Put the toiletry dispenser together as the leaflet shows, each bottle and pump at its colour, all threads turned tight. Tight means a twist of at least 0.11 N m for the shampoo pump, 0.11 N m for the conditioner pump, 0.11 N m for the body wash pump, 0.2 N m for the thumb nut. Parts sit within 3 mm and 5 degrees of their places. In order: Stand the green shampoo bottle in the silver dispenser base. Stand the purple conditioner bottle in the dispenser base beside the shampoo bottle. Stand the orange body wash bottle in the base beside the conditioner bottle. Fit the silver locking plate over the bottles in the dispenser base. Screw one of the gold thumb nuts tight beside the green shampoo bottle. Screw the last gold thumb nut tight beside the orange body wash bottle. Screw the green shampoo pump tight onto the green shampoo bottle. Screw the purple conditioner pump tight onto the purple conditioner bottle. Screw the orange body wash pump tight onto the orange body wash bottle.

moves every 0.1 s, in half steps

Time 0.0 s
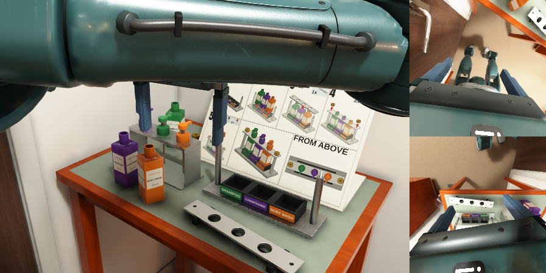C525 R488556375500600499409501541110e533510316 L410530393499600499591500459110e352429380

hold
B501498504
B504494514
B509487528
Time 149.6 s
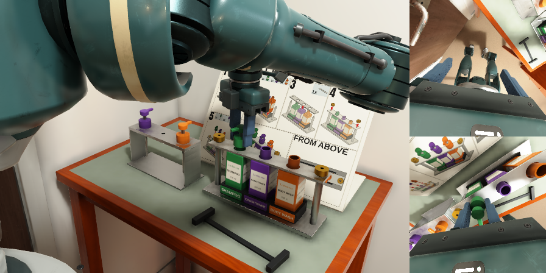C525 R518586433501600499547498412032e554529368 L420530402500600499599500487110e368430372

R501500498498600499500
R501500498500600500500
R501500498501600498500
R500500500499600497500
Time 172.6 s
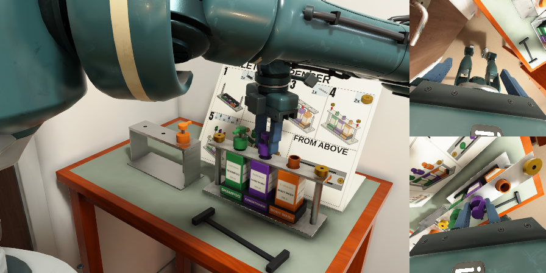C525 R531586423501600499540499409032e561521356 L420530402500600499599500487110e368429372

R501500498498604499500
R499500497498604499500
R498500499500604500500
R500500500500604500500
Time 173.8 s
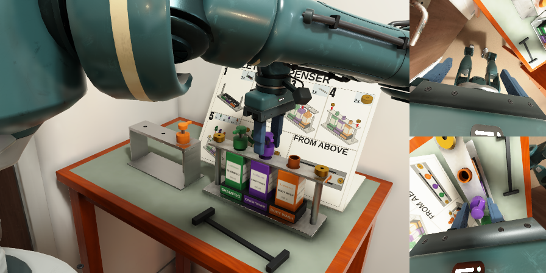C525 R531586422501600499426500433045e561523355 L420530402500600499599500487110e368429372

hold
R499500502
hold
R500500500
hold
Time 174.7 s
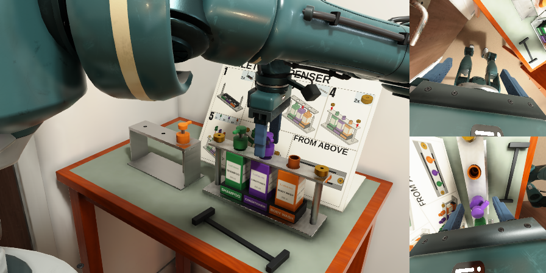C525 R531585423501600499456499410065e561522355 L420530402500600499599500487110e368429372

R500498500500402500500
R500498500500402500500
R500500500500402500500
R500500500500402500500
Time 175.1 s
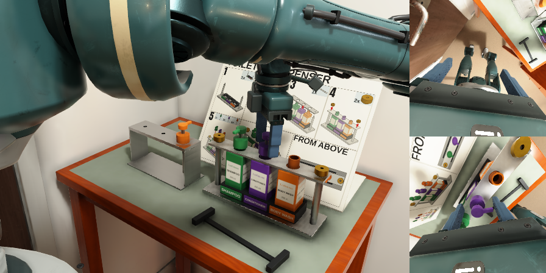C525 R531585423501600499528499404065e561521355 L420530402500600499599500487110e368429372

R500500500500402500500
R499500502500404500500
R499500502500402500500
R500502500500402500500e501492503
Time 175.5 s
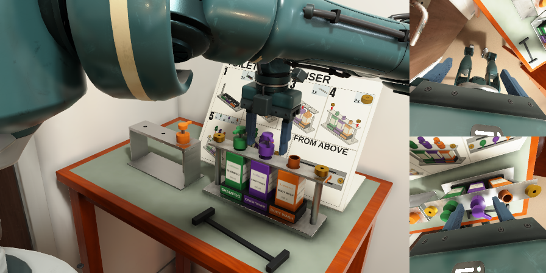C525 R531585423501600499585499447065e561521356 L420530402500600499599500487110e368429372

R500504500500402500500
R500502500500404500500
R500502500500424500500
R500500500500462500500
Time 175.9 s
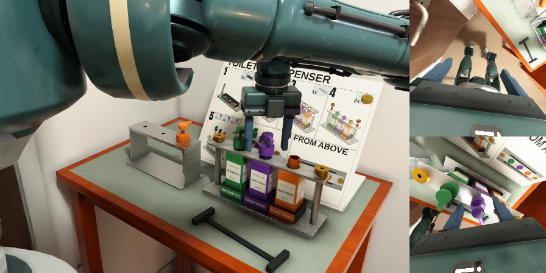C525 R531586423501600499599499512065e561520356 L420530402500600499599500487110e368429372

R500500500
hold
R500500500500502500462
hold
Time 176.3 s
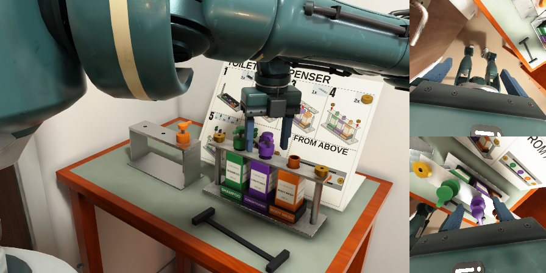C525 R531586423501600499599499516062e561520356 L420530402500600499599500487110e368429372

hold
hold
hold
hold
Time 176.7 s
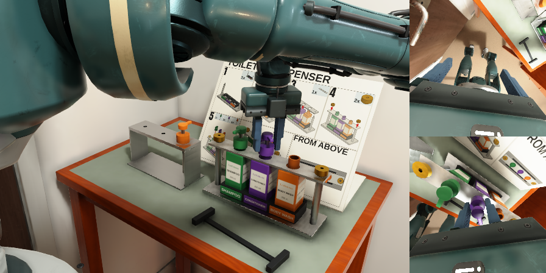C525 R531586423501600499599499516033e561520356 L420530402500600499599500487110e368429372

hold
hold
R500500500500522500493
R500502500500562500504
R500502500500588500500
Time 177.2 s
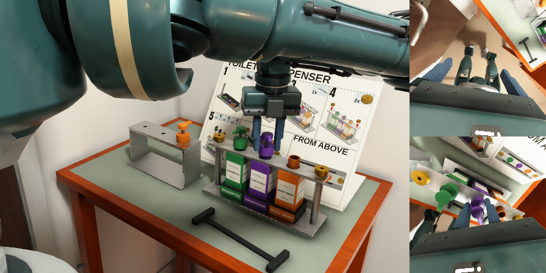C525 R531586423501600499600499494032e561520356 L420530402500600499599500487110e368429372

R500502500500596500500
R500502500500598500500
R500502500500600500500
R500502500500600500500e501500498
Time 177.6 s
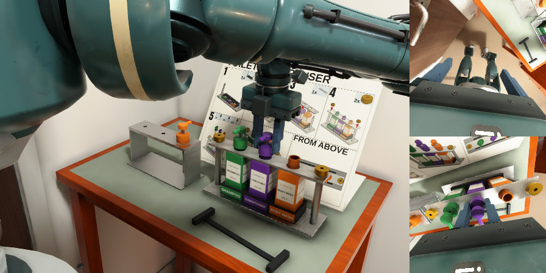C525 R531586423501600499570499429032e561521356 L420530402500600499599500487110e368429372

R500502500500598500500
R501502498500598500500
R501502498500600500500
R501502498500600500500
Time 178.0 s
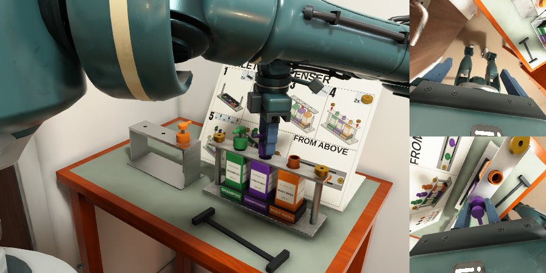C525 R531586423500600499504499400032e561522355 L420530402500600499599500487110e368429372

R500502500498598499500
R500502500498598499500
R501502498500598500500e500500500
R501502498500576500500
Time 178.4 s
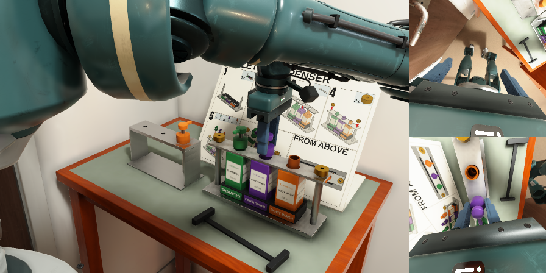C525 R531586423501600499435500424032e561522355 L420530402500600499599500487110e368429372

R501502498500538500500
hold
hold
R500502500498500499533
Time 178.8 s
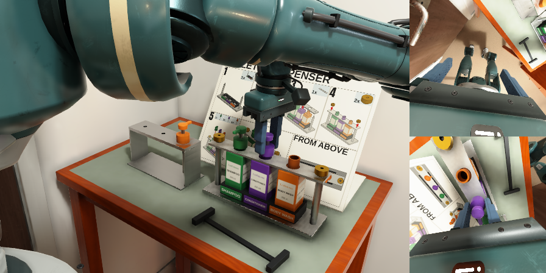C525 R531586423501600499424500436032e561522355 L420530402500600499599500487110e368429372

hold
hold
hold
hold
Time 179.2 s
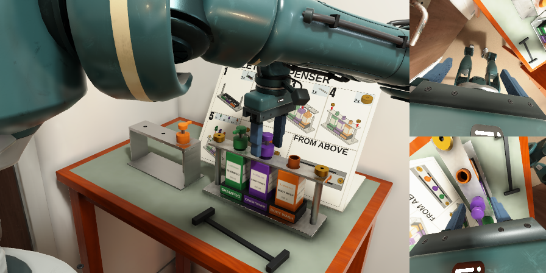C525 R531586422501600498423500436062e561523355 L420530402500600499599500487110e368429372

hold
R500498500500492500500
R500498500500454500500
R500498500500414500500
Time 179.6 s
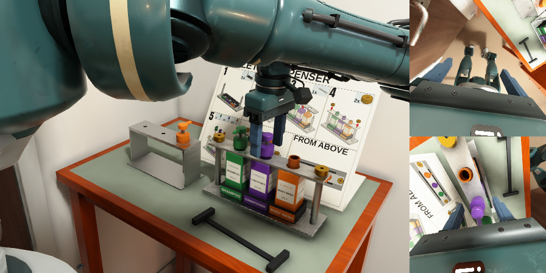C525 R531586423501600498433500425065e561522355 L420530402500600499599500487110e368429372

R500498500500394500500
R500496500499392502500
R502498501499392502500
R502500501500392500500
